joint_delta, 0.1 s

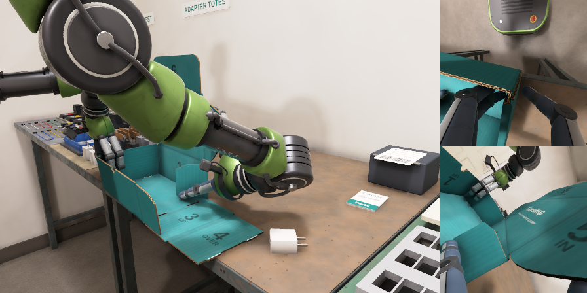R joints 16 17 46 54 -97 -98, 505 -111 102, 16 97 15, 39 -21 90, 126, tips 0 -97 133, 12 102 129, -12 102 129. L joints -23 -6 100 -28 -98 -74, 413 109 42, 5 -21 -98, 9 97 -21, 25, tips 0 22 144, 12 -20 146, -12 -20 146. Torso joints 747. Base. Camera 49 -602 299, 71 66 -26, 67 -74 -3

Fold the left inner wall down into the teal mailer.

R501498501494506496500t500484481i500503497m500501499 L510506591505421445502t500500501i500498501m500498501 B500500500
